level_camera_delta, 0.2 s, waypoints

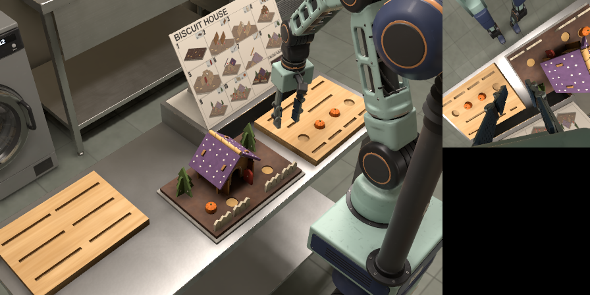R 184 1026 1168, -1 100 0, -89 -1 -46, 48. Base. Camera 1196, 0 70 71, 100 0 0

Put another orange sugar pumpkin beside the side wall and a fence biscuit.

R537515537501489499500 B500500500
